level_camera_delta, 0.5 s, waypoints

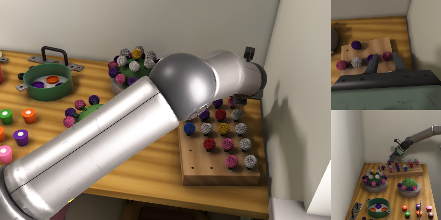R 233 630 879, 7 71 70, 100 0 -9, 38. Camera 736, 3 62 78, 100 -4 0

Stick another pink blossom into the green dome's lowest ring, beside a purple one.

R501536514
